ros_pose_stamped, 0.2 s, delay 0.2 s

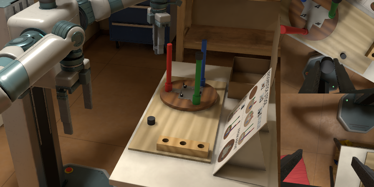R 331 -390 330, 0 1 -100, 2 100 1, 128. L 435 198 315, 0 -1 -100, 61 -79 1, 33. Base. Camera 776 -1236 944, -25 83 -50, 96 27 -2
right_pose: {position: {x: 0.3309, y: -0.3896, z: 0.3297}, orientation: {x: 0.012, y: 1.000, z: 0.003, w: 0.002}}
right_gripper: {position: 0.1280}
left_pose: {position: {x: 0.4348, y: 0.1978, z: 0.3146}, orientation: {x: 0.946, y: 0.324, z: -0.001, w: 0.006}}
left_gripper: {position: 0.0329}
base: {forward: 0.0000, left: 0.0000, turn_left: 0.000}

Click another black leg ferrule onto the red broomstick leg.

right_pose: {position: {x: 0.3308, y: -0.3889, z: 0.3300}, orientation: {x: 0.012, y: 1.000, z: 0.002, w: 0.001}}
left_pose: {position: {x: 0.4421, y: 0.3226, z: 0.3133}, orientation: {x: 0.946, y: 0.325, z: 0.000, w: 0.002}}
left_gripper: {position: 0.0000}
